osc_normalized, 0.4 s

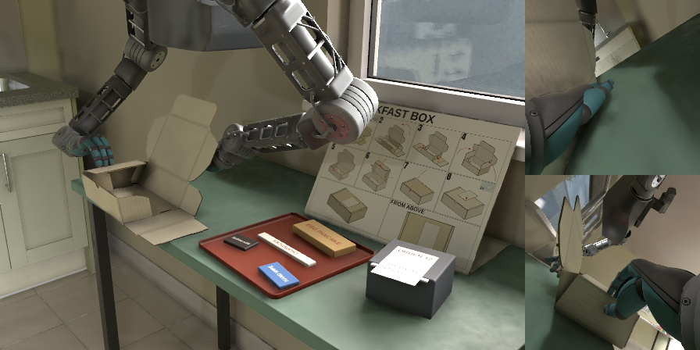R 157 -283 866, -12 82 -57, -10 56 82, 19, tips 15 30 125, 21 63 125, 4 65 126, -12 63 121. L -41 -121 801, 10 -18 -98, -45 87 -21, 29, tips 55 -104 74, 26 -143 97, 4 -153 102, -17 -145 98. Base. Camera 507 1123 1330, -48 -81 -33, -86 51 0

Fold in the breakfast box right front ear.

[0.000, 0.000, 0.000, 0.000, 0.000, 0.000, 0.92, 0.000, 0.000, 0.000, 0.000, 0.000, 0.000, 0.000, -0.001, -0.006, 0.000, 0.000, 0.000, 0.109, -0.070, 0.048, 0.000, 0.000, 0.000, 0.39, 0.000, 0.000, 0.000, 0.000, 0.000, 0.000, 0.000, 0.000, 0.000, 0.000, 0.000, 0.000, 0.000, 0.000, 0.000]
